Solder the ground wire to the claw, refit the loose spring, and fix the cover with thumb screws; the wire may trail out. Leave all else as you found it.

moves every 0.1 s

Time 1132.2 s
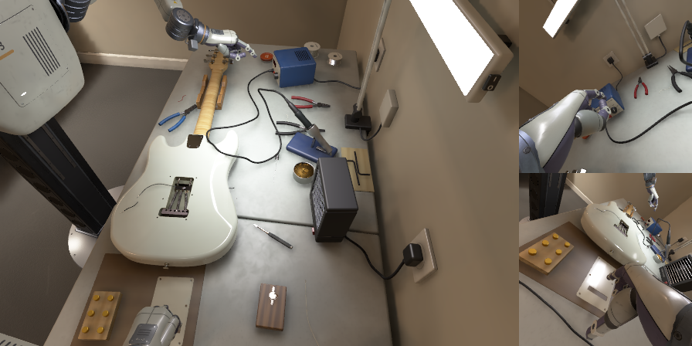C552 R448667275500600501505499600069t515488623i515601625m506543574r490540566l478539560e379594273 L482645485536593509410537479000t533422594i529390621m505460564r490463559l478463554e400573538

hold
hold
hold
hold
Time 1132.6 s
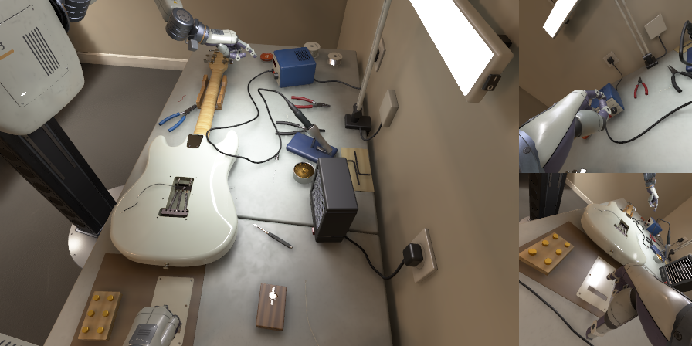C552 R448667275500600501505499600069t515488623i515601625m506543574r490540566l478539560e379594273 L482645485536593509410537479000t533422594i529390621m505460564r490463559l478463554e400573538

hold
hold
hold
hold
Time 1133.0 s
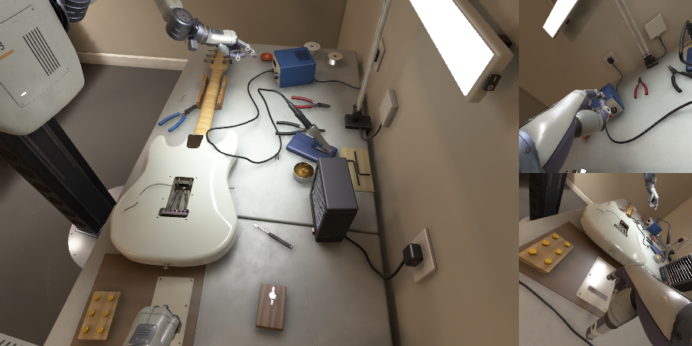C552 R448667275500600501505499600069t515488623i515601625m506543574r490540566l478539560e379594273 L482645485536593509410537479000t533422594i529390621m505460564r490463559l478463554e400573538

hold
hold
hold
hold
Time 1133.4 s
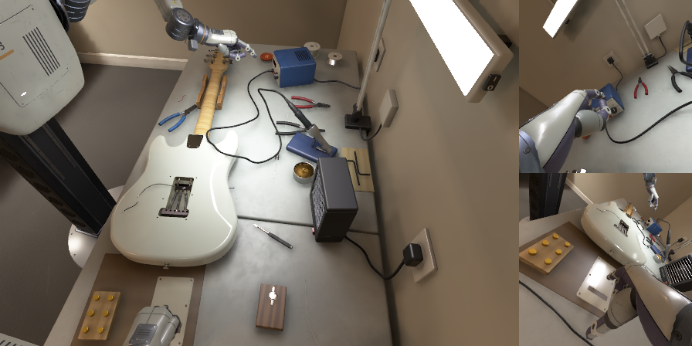C552 R448667275500600501505499600069t515488623i515601625m506543574r490540566l478539560e379594273 L482645485536593509410537479000t533422594i529390621m505460564r490463559l478463554e400573538

hold
hold
hold
hold
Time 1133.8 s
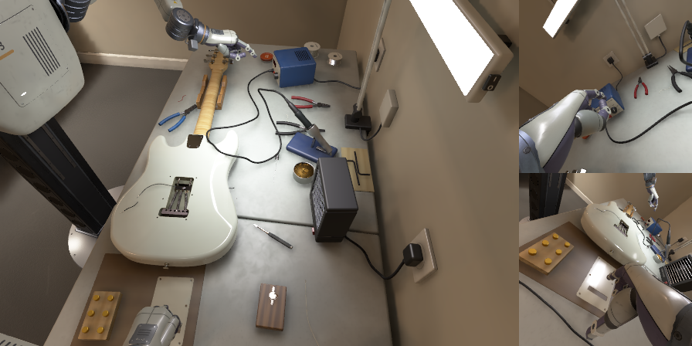C552 R448667275500600501505499600069t515488623i515601625m506543574r490540566l478539560e379594273 L482645485536593509410537479000t533422594i529390621m505460564r490463559l478463554e400573538

hold
hold
hold
hold
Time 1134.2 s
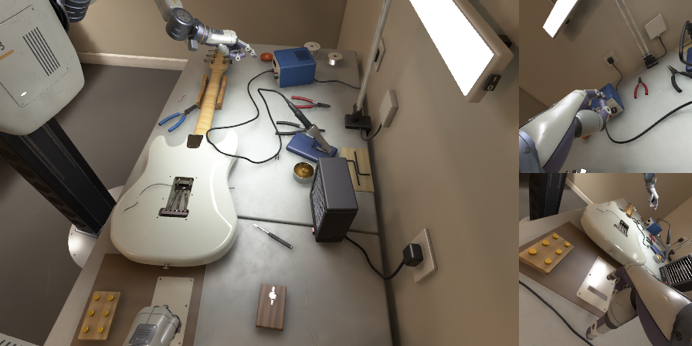C552 R448667275500600501505499600069t515488623i515601625m506543574r490540566l478539560e379594273 L482645485536593509410537479000t533422594i529390621m505460564r490463559l478463554e400573538

hold
hold
hold
hold
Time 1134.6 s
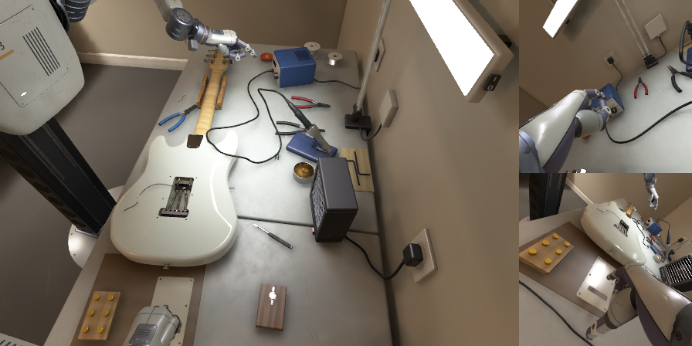C552 R448667275500600501505499600069t515488623i515601625m506543574r490540566l478539560e379594273 L482645485536593509410537479000t533422594i529390621m505460564r490463559l478463554e400573538

hold
hold
hold
hold
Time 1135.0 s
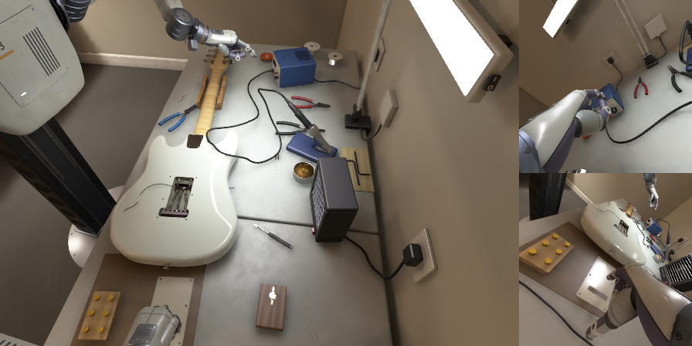C552 R448667275500600501505499600069t515488623i515601625m506543574r490540566l478539560e379594273 L482645485536593509410537479000t533422594i529390621m505460564r490463559l478463554e400573538

hold
hold
hold
hold
